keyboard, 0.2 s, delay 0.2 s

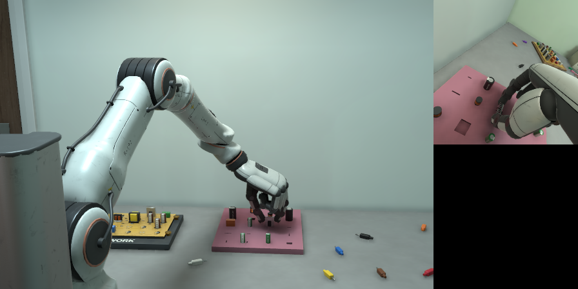R 137 547 1409, 5 99 13, 99 -3 -13, 7, tips 31 45 177, 32 89 179, 8 57 91, -14 53 83, -30 54 77. Base. Camera 593, -1 23 97, 100 3 0

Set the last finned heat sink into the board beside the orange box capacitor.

> a1 r5 x7
